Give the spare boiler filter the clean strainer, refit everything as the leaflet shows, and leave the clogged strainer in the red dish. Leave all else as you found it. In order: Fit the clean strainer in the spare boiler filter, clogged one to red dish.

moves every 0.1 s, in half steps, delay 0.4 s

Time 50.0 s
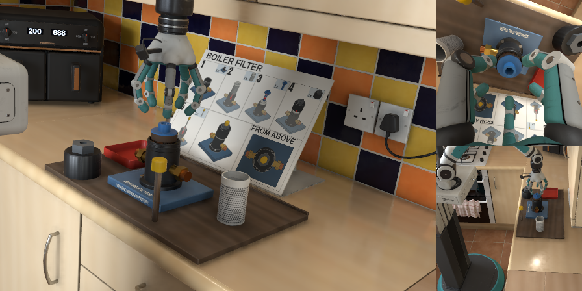C518 R484573521500600500488500599072t500456646i542486646m526536646r474536646l457486646e448443454

R500524496
R500514496
hold
hold
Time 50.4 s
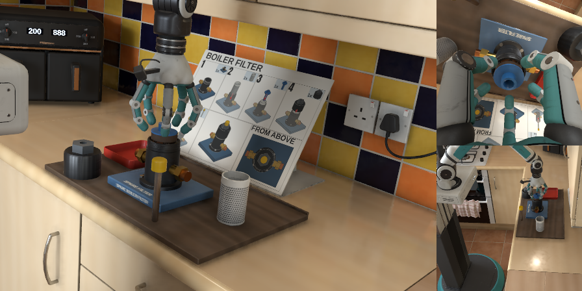C518 R484583521500600500487500599071t500457646i541487646m525535646r475535646l459486646e450448458

Rt500502500i499500500m500499500r500499500l501501500
Rt500505500i496501500m498496500r502497500l504502500
hold
Rt500505500i496502500m497496500r503497500l504501500
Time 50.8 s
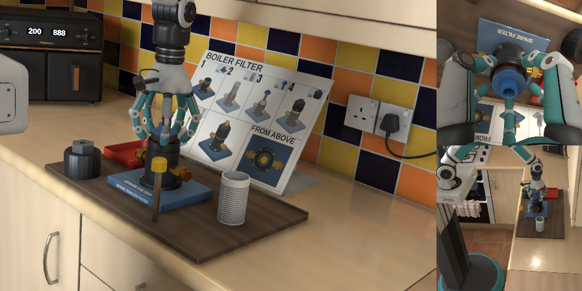C518 R484586521500600500487500599071t500456647i541486646m525535646r475535646l458486646e451449458

Rt500505500i496502500m497497500r502497500l504501500
Rt500505500i496502500m497497500r502497500l504501500
Rt500505500i496501500m497496500r502497500l504501500
Rt500505500i496501500r502497500l504501500
Rt500505500i496501500m498496500r502497500l504501500
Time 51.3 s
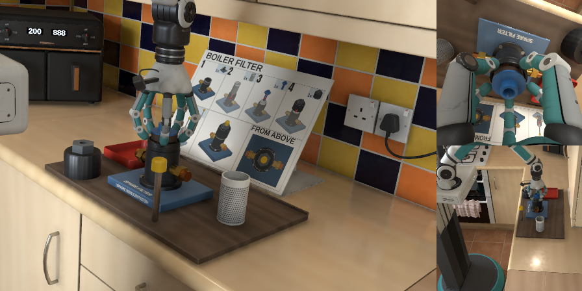C518 R484586521500600500487500599061t500462647i537488646m523531646r477532646l463488646e451449458

Rt500499500i496501500m501500500r500501500l499500500
Ri496501500
Rt500502499i501500500m499499500r500499500l501500500
Rt500508498i494502498m495493498r505493498l509502498
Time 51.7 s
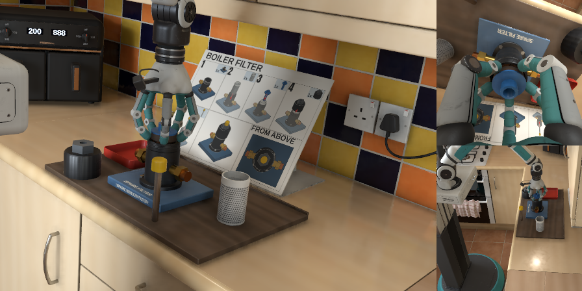C518 R484586521500600500487500599053t500467647i533489646m520528647r479530646l466489647e451449458

Rt500513496i487504495m490487495r509487495l516505495
Rt500515494i482506492m488484492r512484492l519506492
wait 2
R501480497
R501462497
R501444497
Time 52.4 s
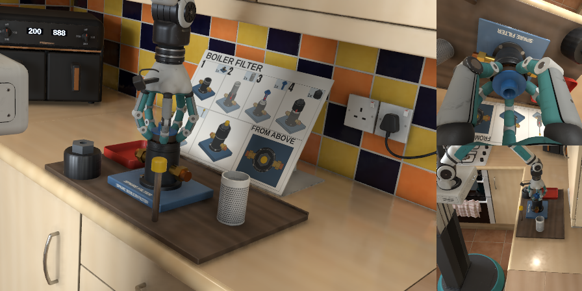C518 R484586521500600500487500599050t500469646i529491646m520527646r479529646l468490646e451449458

R498434497
R499426498
R499426498
R498430504
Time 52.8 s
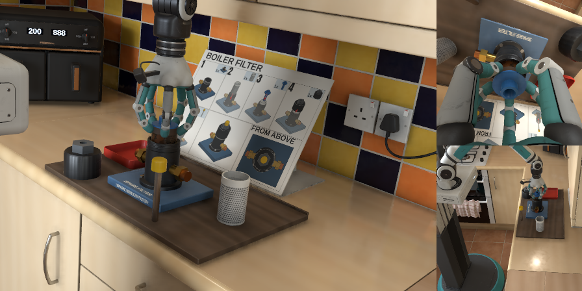C518 R484579521500600500487500599050t500469646i529491646m520527646r479529646l468490646e449446456

R493436516
R482456542500504500500
R470478568500508500500
R461498585498510501500
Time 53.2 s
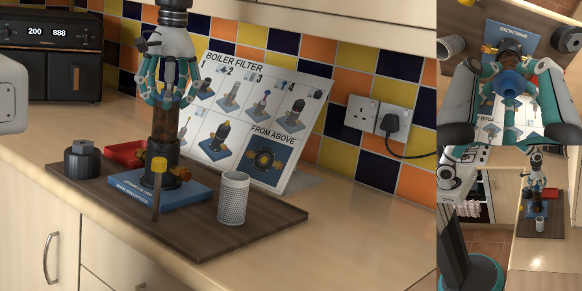C518 R483564521500600500487500599050t500469646i529491646m520527646r479529646l468490646e446439450

R458506592500512500500
R458508592502510499500
R458508592502510499500
R460510591500510500500
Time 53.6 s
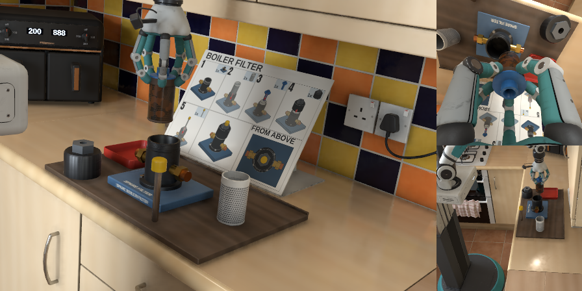C518 R478559535500600499492501600050t500469646i529491646m520527646r479529646l468490646e443443455

R461516588501510502500i484505493m488484492r512486493l517506493
R465538576503510501500
R475562558503510501500
R486578530502510499500
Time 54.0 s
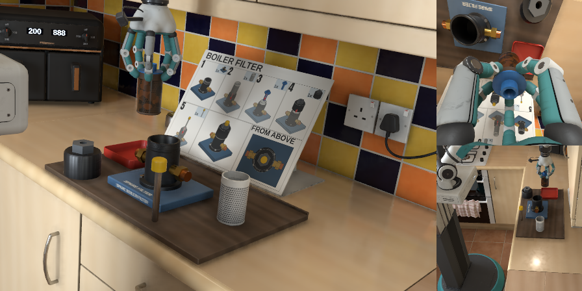C518 R469561555500600499500501600050t500469646i529491646m520527646r479529646l468490646e441455468

R495578508502512499500
R500562496503512501500
R500540496503510501500
R501518497
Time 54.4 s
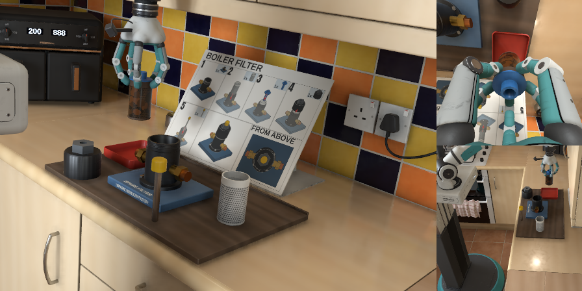C518 R463574569500600499508501600050t500469646i529491646m520527646r480529646l468490646e439472478

hold
hold
hold
R500510493
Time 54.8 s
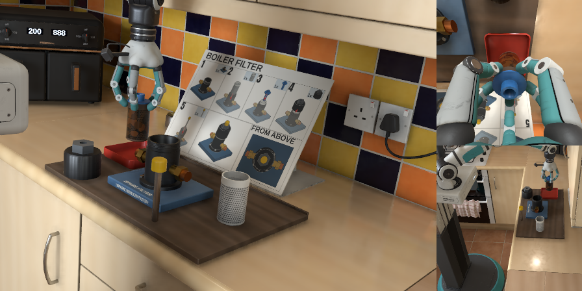C518 R463584569500600499515501599050t500469646i529491646m520527646r480529646l468490646e440477480

R499522491
R500528493
R500522496
R500522496
R500520496
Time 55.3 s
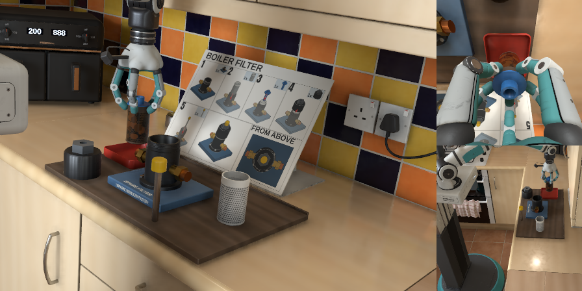C518 R463587568500600499514501599050t500469646i529491646m520527646r480529646l468490646e440478480

R500520496
R500518496
R500512496
hold
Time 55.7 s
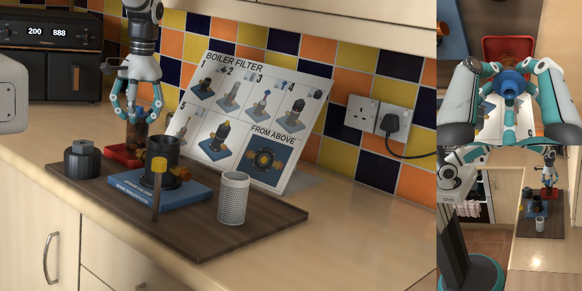C518 R463592568500600499514501599050t500469646i529491646m520527646r480529646l468490646e440481481

hold
Rt500510496i488504495m490488494r509489495l513504495
Rt500503499i496501499m497496499r503496499l505502499
Rt500499500i501500500m501500500r500501500l499500500
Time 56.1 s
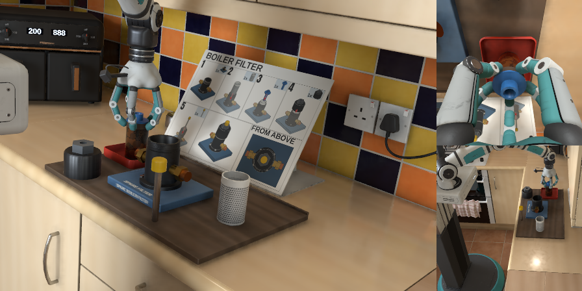C518 R463595568500600500514500599050t500469646i529491646m520527647r480529646l468490646e441483481

hold
Rm500501500r500501500
Rt500499500i501500500m500501500r500501500l499500500
Rt500497500i503499500m501502500r498502500l497499500
Rt500491500i508497500m504506500r495506500l493497500
Rt500490500i509497500m504507500r494507500l492497500
Rt500493500m503505500r496504500l495498500
Rr499501500l499499500
Rr501499500
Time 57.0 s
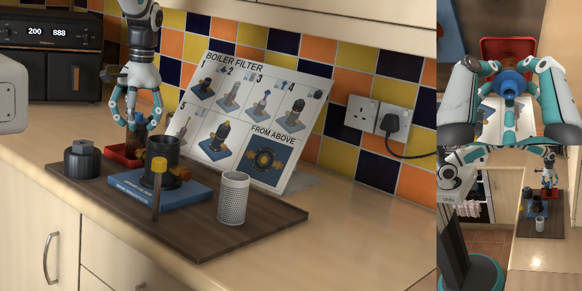C518 R463595568500600500514500599060t500464647i534489646m523530647r477533647l463489647e441483481

R499494498r502498500
R499480498r501498500
R501460497
R501434497
R504418495
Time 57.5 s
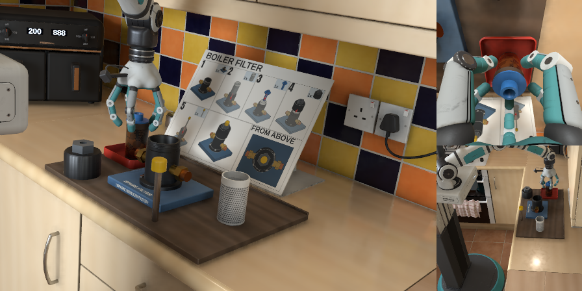C518 R463595568500600500514500599071t500457647i540487646m526535647r474536647l459487647e441483481

R515416479
R531428459t500499500i502499500m501501500r499501500l498500500
R549454434t500496500i504499500m502503500r498503500l496499500
R561480417
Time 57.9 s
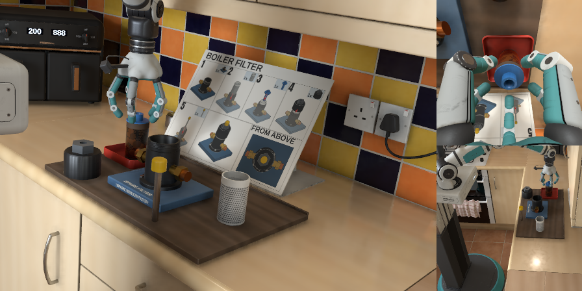C518 R464585568500600500514500599070t500457647i541487646m526535647r474535647l459487647e440475479

R568494408
R569496410
R567498411
R566498409
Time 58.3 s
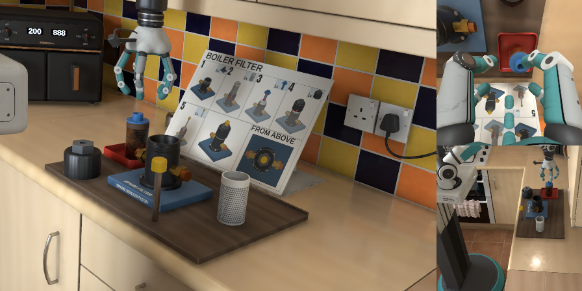C518 R471573558500600500514500599074t500455647i543486646m527536647r473536647l457486647e444461471

R566498409
R568498408
R569498410
R566498409
